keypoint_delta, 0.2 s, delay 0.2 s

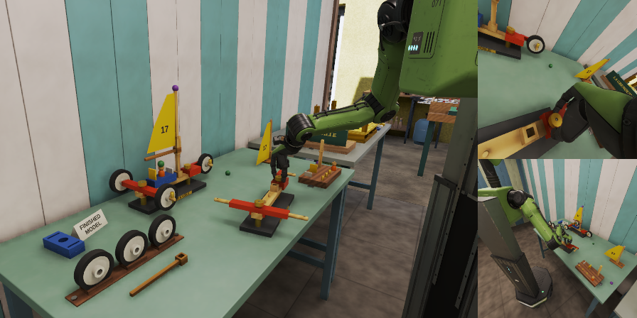R 155 392 1034, 3 100 -1, -31 2 95, 16, tips 9 27 125, 21 70 126, 7 45 70, -10 41 62. Base. Camera 493, 1 31 95, 100 -3 0

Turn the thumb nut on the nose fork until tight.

R500500500495501515505500485t499519498i503481497m500500499r500500500 B500500500
